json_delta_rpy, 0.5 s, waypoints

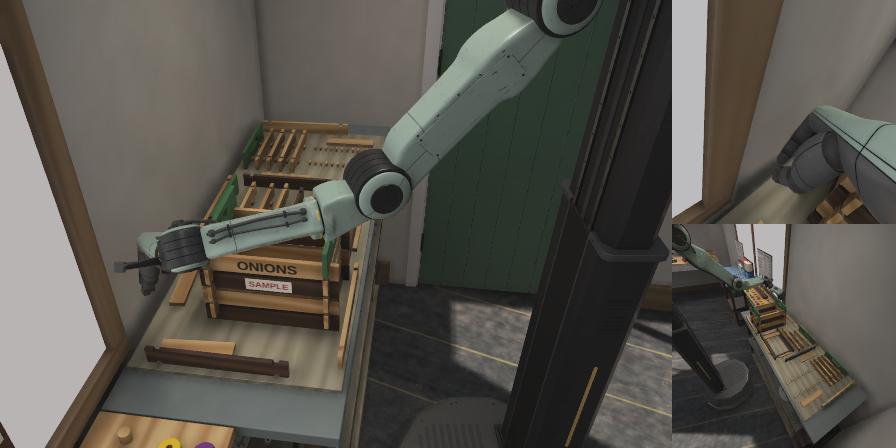R 806 59 167, 34 -7 -94, 33 -92 19, 0, tips 19 43 149, 21 69 151, 8 53 90, -13 49 79. Base. Camera 406 943 948, 1 -81 -58, -100 -1 -1

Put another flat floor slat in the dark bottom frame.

{"arm": {"position": {"x": 4.1, "y": 22.0, "z": -2.5}, "rotation": {"roll": 0.0, "pitch": -0.9, "yaw": -0.4}, "thumb": {"thumb_x": -0.1, "thumb_y": 0.1, "thumb_z": 0.0}, "index": {"index_x": -0.1, "index_y": 0.0, "index_z": 0.0}, "middle": {"middle_x": 0.0, "middle_y": 0.0, "middle_z": 0.1}, "ring": {"ring_x": 0.0, "ring_y": -0.6, "ring_z": -0.4}}}
